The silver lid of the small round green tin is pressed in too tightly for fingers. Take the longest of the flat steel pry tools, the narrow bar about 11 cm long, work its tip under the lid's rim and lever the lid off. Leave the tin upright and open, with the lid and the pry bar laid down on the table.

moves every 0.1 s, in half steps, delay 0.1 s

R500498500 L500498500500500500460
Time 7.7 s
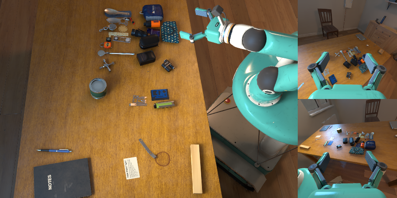C561 R608739527413531461463513592096e711679524 L550698434421531553551486585096e665682385

L497504489504492500460
L489514472510480499460
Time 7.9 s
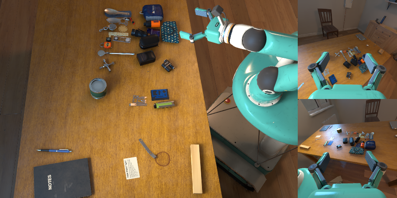C561 R608739527413531461463513592096e711679524 L549699433420530551549485586089e666682385

L481528454516468496460
L476544439522456494460
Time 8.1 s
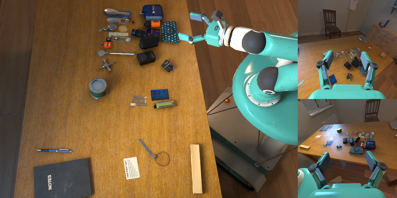C561 R608739527413531461463513592096e711679524 L548701430416529546542481589070e666682386

L470558429522448490471
L468566425522446487500
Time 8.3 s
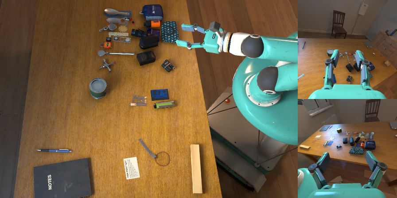C561 R608739527413531461463513592096e711679524 L544708421409528529521470593034e667681388

L467572422520444486500
L467576422515442483500
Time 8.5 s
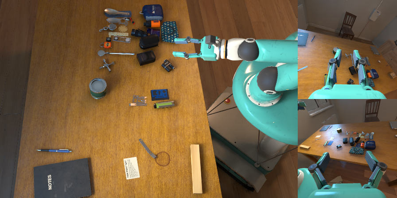C561 R608739527413531461463513592096e711679524 L542713415406530517505463593034e665680389

L469580423511442481500
L471584424508442479500
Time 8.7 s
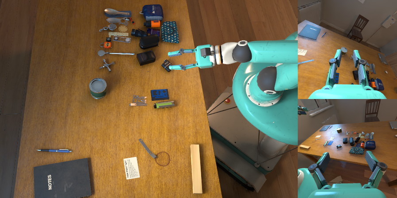C561 R608739527413531461463513592096e711679524 L538722406407536499483459590034e660679389

L473580428502444478500
L475578432498444476500
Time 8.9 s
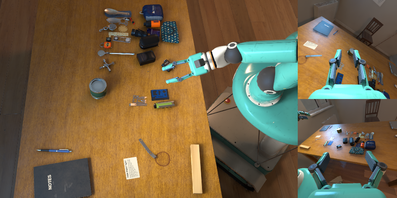C561 R608739527413531461463513592096e711679524 L534733396414545476457460581034e647676391

L478576436496444475500
L477574440492444474500
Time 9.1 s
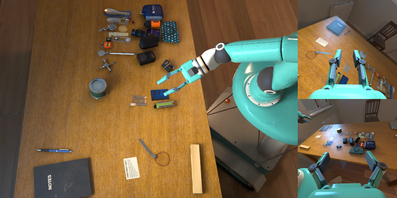C561 R608739527413531461463513592096e711679524 L532740391422550463442464573034e641676391

L480572444489444475500
L482570445488446477500
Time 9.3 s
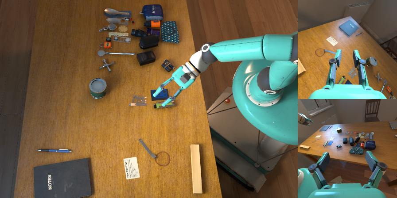C561 R608739527413531461463513592096e711679524 L530748384436556447425472560034e628677394

L485568447488446477500
L486566450487444478500
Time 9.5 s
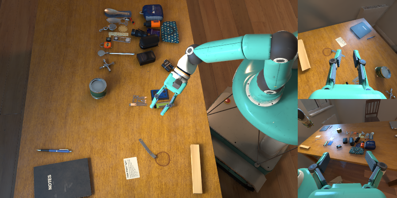C561 R608739527413531461463513592096e711679524 L528757377458559431410484541034e608682398

L485564451488444481500
L485564454489444484500
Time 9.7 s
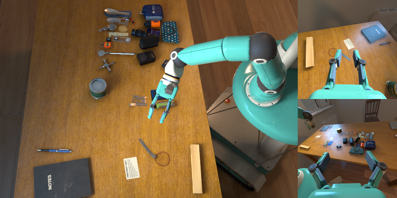C561 R608739527413531461463513592096e711679524 L527763373473558423404491526034e601685399

L491564457489444487500
L492564458490442489500
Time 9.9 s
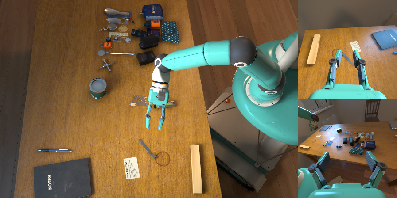C561 R608739527413531461463513592096e711679524 L526770368494556417400497505034e589693401

L493566461492442493500
L495566462493442496500
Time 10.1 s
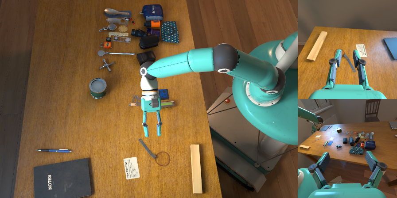C561 R608739527413531461463513592096e711679524 L525779362520553417403501477034e574710402

L497562466496446500500
L500558469496452502500
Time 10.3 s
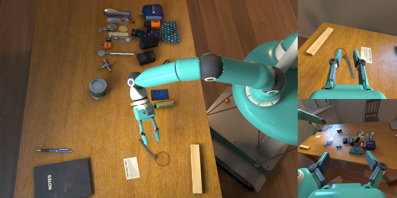C561 R608739527413531461463513592096e711679524 L524785360534551421408502462034e569717402

L503552476498468503500
L505546480497484501500
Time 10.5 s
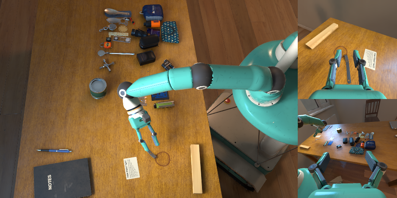C561 R608739527413531461463513592096e711679524 L524792356546551427415501447034e564730401

L504528486
L501512494
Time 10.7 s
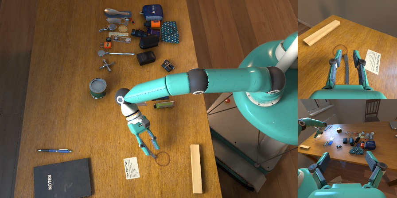C561 R608739527413531461463513592096e711679524 L525797354550550429418500443034e562738399

hold
L500496500
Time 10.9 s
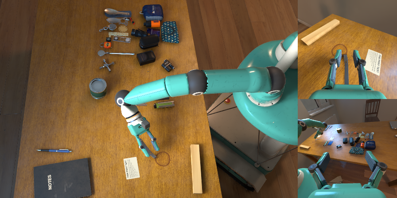C561 R608739527413531461463513592096e711679524 L525797354549550429418500443034e562738399

hold
hold
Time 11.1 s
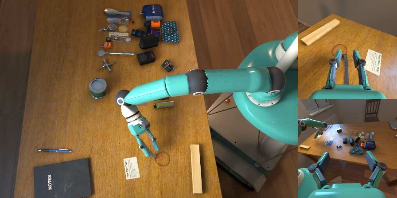C561 R608739527413531461463513592096e711679524 L525797354549550429418500443034e562738399

hold
L500494500
hold
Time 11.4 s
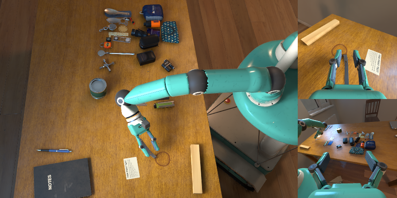C561 R608739527413531461463513592096e711679524 L525797354549550429418500443034e562738399

hold
hold
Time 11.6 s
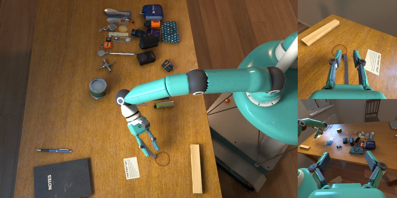C561 R608739527413531461463513592096e711679524 L525797354549550429418500443034e562738399

L502508501
L505520503
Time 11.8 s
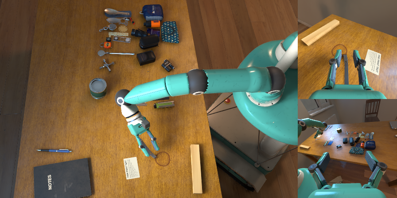C561 R608739527413531461463513592096e711679524 L525797355549550429418500443034e562738399

L505524503
L503522502
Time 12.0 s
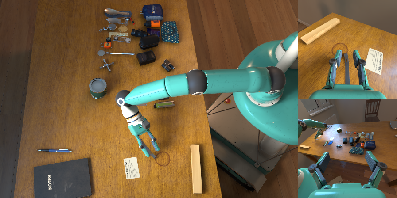C561 R608739527413531461463513592096e711679524 L526800355549550429418500443034e562738399

L502520501
L500520500
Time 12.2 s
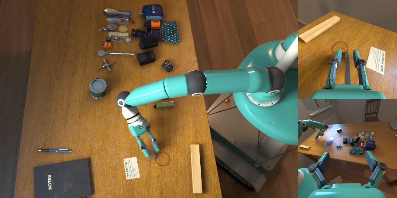C561 R608739527413531461463513592096e711679524 L526802355549550429418500443034e561740399

L501514498
L501510498500500500466
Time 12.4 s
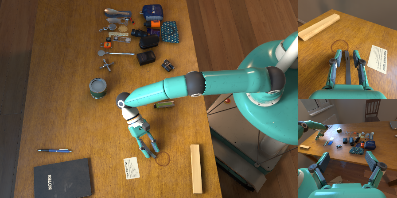C561 R608739527413531461463513592096e711679524 L526805355549550429418500443034e561742400

L500506500
L500504500
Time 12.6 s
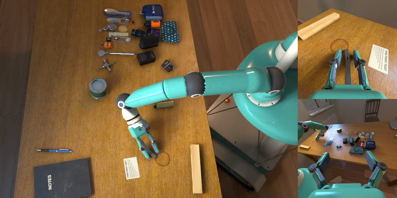C561 R608739527413531461463513592096e711679524 L526805355549550429418500443030e561743400

hold
hold
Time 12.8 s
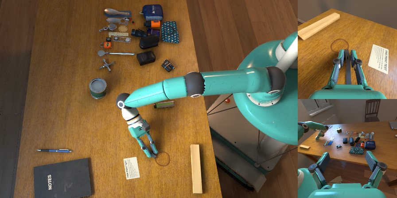C561 R608739527413531461463513592096e711679524 L526805355549550428418500443012e561743400

hold
L496474502
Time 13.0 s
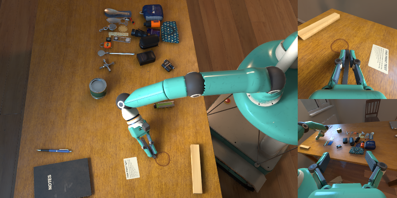C561 R608739527413531461463513592096e711679524 L526805355549549428418500443012e561743400

L492446509502504501500
L486432520507520504500
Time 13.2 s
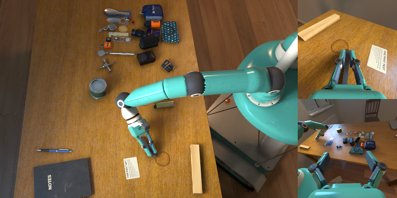C561 R608739527413531461463513592096e711679524 L525800356548550428417500444011e562739400

L481438528510536506500
L475448534515548506500
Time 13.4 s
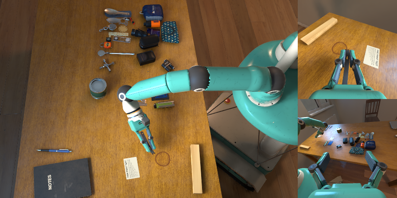C561 R608739527413531461463513592096e711679524 L523795358541553425412500452011e563734401

L469458540518554506500
L466464545519556504500
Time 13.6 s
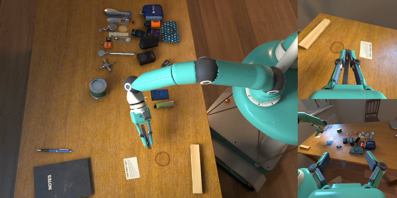C561 R608739527413531461463513592096e711679524 L519789363520559422403500475011e569717402

L466470550520556502500
L465472551521556501500
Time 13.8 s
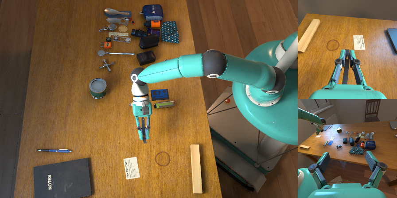C561 R608739527413531461463513592096e711679524 L516787367507563423400500491011e571713403

L461474554520556498500
L459476557519558495500
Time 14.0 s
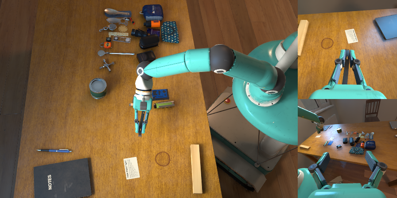C561 R608739527413531461463513592096e711679524 L512784373491569428401501512011e576706403

L459480562518558492500
L459482564518556492500
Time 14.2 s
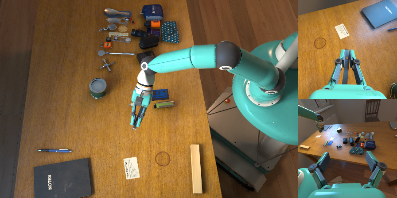C561 R608739527413531461463513592096e711679524 L507781382476575439408502539011e581700403

L457482565517556491500
L456484567516556489500
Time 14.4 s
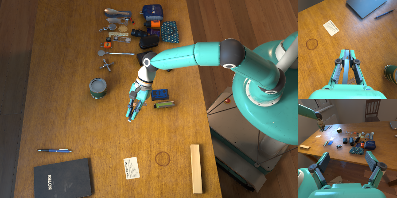C561 R608739527413531461463513592096e711679524 L503780387468579447415502553011e582699403

L455488568514556488500
L456490569513556487500
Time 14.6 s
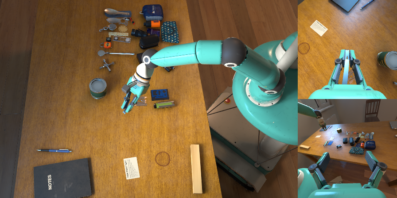C561 R608739527413531461463513592096e711679524 L497779396461584462432502573011e583698404

L457492568511556486500
L458496566509554485500
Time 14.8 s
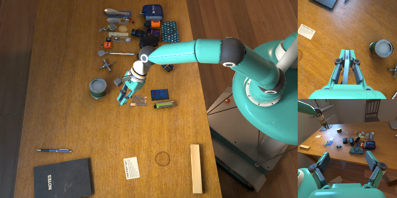C561 R608739527413531461463513592096e711679524 L494778402459587471445502583011e582699405

L458498566506552485500
L458502566505554484500
